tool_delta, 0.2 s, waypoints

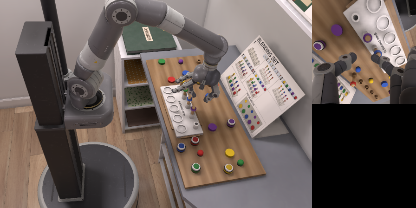R 265 961 959, -4 100 2, -92 -4 40, 35, tips 0 -30 175, 30 114 166, 0 28 178, -30 121 160. Base. Camera 1098, 5 73 68, 100 -7 0

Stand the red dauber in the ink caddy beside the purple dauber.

R455490494500500500501t500499501i500504496m500499500r500503497 B500500500
